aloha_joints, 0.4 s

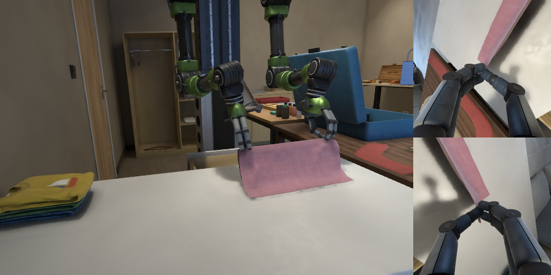R joints -7 -4 105 13 -101 30, 515 -161 923, 58 -5 -81, 73 -41 55, 0, tips 0 -6 145, 12 2 146, -12 3 146. L joints -8 1 100 14 -101 24, 539 132 924, 59 -5 -81, -78 -31 -55, 0, tips 0 6 145, 12 -3 146, -12 -2 146. Torso joints 748. Base. Camera 1226 -517 1149, -92 30 -24, 32 95 -4
[-0.147, 0.011, 1.751, 0.245, -1.771, 0.417, 0.00, 0.000, 0.006, 0.145, 0.012, -0.003, 0.146, -0.012, -0.002, 0.146, -0.120, -0.065, 1.833, 0.227, -1.756, 0.526, 0.00, 0.000, -0.006, 0.145, 0.012, 0.002, 0.146, -0.012, 0.003, 0.146, 0.748, 0.000, 0.000, 0.000]

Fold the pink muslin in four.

[-0.149, -0.074, 1.756, 0.252, -1.746, 0.413, 0.00, 0.000, -0.017, 0.131, 0.012, 0.016, 0.136, -0.012, 0.014, 0.137, -0.135, -0.145, 1.828, 0.241, -1.724, 0.537, 0.00, 0.000, 0.016, 0.131, 0.012, -0.016, 0.136, -0.012, -0.014, 0.137, 0.748, 0.000, 0.000, 0.000]
